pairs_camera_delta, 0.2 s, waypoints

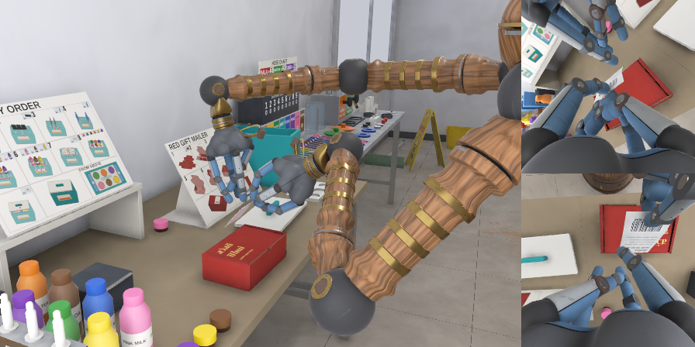R -56 46 1356, 24 96 15, -93 28 -24, 0, tips 0 29 159, 32 5 190, -1 37 190, -32 3 189. L -11 68 1262, -73 44 52, 46 -25 85, 0, tips 0 -34 114, 9 0 174, 0 8 139, -6 0 172. Base. Camera 1377, 0 -96 -29

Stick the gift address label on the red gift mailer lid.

R: position x=-10 y=+30 z=-31 rotation rx=+0.1 ry=-0.1 rz=+0.0 thumb thumb_x=+0 thumb_y=+1 thumb_z=-1 index index_x=+0 index_y=+0 index_z=+0 middle middle_x=+0 middle_y=-2 middle_z=+0 ring ring_x=+0 ring_y=+0 ring_z=+1 | L: position x=+0 y=+46 z=+12 rotation rx=+0.0 ry=+0.0 rz=-0.1 thumb thumb_x=+0 thumb_y=+0 thumb_z=+5 index index_x=-10 index_y=+0 index_z=-6 middle middle_x=+0 middle_y=+6 middle_z=-10 ring ring_x=+9 ring_y=+1 ring_z=-5 | base forward=+0 left=+0 turn_left=+0.0
